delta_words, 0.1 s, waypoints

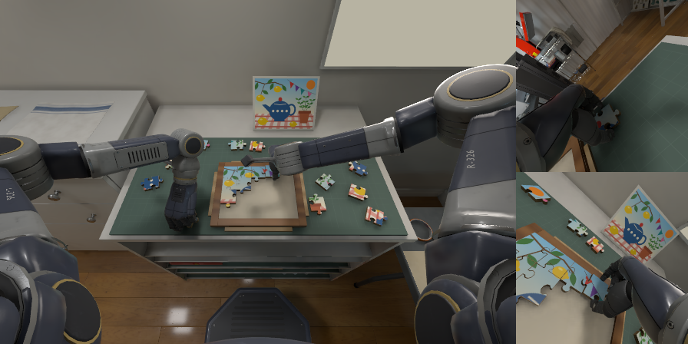R 55 565 417, 0 100 3, -5 -3 100, 27, tips 16 17 125, 15 75 125, 6 43 69, -10 42 60, -21 40 55. L -220 581 250, 0 100 -3, 22 3 97, 32, tips 15 -14 125, 15 -79 125, 6 -44 74, -10 -40 66, -21 -39 60. Base. Head 0 54. Camera 606, 0 81 59, 100 0 0

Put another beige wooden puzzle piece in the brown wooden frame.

R down 2 close 14t500504500i500496499m500500501r500500500l500500501 L up 1 near 1 ccw 1 open 1t500500500i500500500m500500500r500500499l500500499 B500500500 E498499
